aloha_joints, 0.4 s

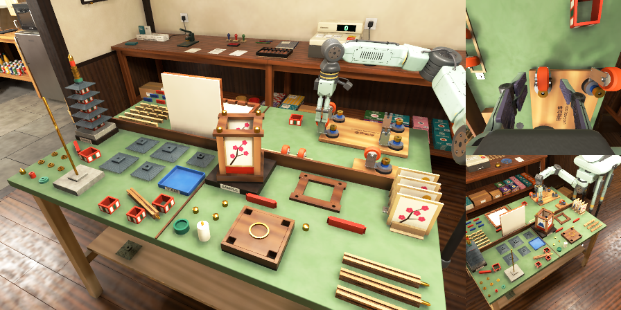R joints 84 106 -80 98 107 -97 24, 648 -273 107, 0 0 -100, -13 -99 0, 62. Torso joints 595. Base. Camera 615 829 642, 30 -77 -56, -94 -33 -5
[1.468, 1.853, -1.405, 1.706, 1.874, -1.691, 0.415, 0.52, 0.595, 0.000, 0.000, 0.000]

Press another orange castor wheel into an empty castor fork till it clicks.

[1.392, 1.902, -1.364, 1.598, 1.913, -1.756, 0.270, 0.52, 0.595, 0.000, 0.000, 0.000]
